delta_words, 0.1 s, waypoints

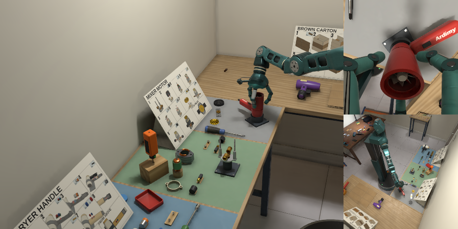R 355 1017 1748, 0 100 0, 52 0 85, 65, tips 0 -41 152, 36 21 152, -36 21 152. Base. Camera 1134, -4 52 85, 100 8 0

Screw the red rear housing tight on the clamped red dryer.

R right 0 cw 2 close 8t500504500i496498500m504498500 B499500500
